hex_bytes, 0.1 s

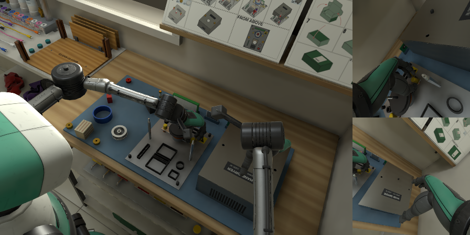R 222 553 367, 1 100 -1, 65 0 76, 96, tips 15 -12 123, 21 106 124, 4 106 125, -13 107 122, -28 104 102. L 90 762 579, 1 100 -1, -88 0 -48, 23, tips 15 -28 125, 24 -66 125, 6 -66 125, -10 -40 66, -22 -39 59. Base. Camera 811, 3 75 66, 100 -4 0

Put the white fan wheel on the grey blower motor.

8008008008008008000008008008008008008008008008008008008008008008008028047DC800800800BEC80181D8008007DF8008007DA800800800800800800800800800800
